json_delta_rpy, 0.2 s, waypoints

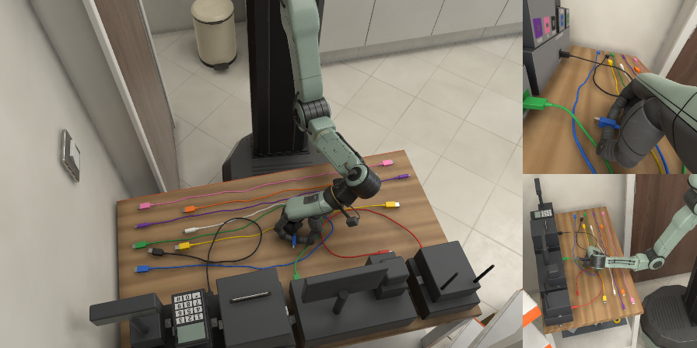R 655 -64 1, 35 -25 -90, -29 -95 15, 5, tips 23 36 128, 25 67 131, 8 52 89, -13 49 80. Base. Camera 1149 -177 1108, -55 4 -84, 9 100 -2

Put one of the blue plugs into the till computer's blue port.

{"arm": {"position": {"x": -0.3, "y": 0.4, "z": -2.0}, "rotation": {"roll": -0.2, "pitch": 0.1, "yaw": 0.1}, "thumb": {"thumb_x": -1.7, "thumb_y": -1.0, "thumb_z": 0.9}, "index": {"index_x": 0.0, "index_y": -5.0, "index_z": -0.5}, "middle": {"middle_x": 0.0, "middle_y": 0.1, "middle_z": 0.2}, "ring": {"ring_x": 0.0, "ring_y": 0.0, "ring_z": 0.1}}, "base": {"forward": -0.1, "left": 0.0, "turn_left": 0.0}}
